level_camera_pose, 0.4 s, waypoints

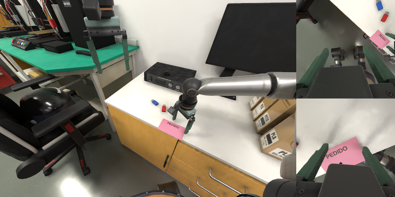R 160 442 305, 2 100 1, 46 0 -89, 80. L -117 154 334, 0 100 0, 97 0 25, 80. Camera 468, 0 66 75, 100 0 0
R540610326502600501546500411080 L471539333500600500597500525080

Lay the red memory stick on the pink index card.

R532606341502600500578499437080 L471539334
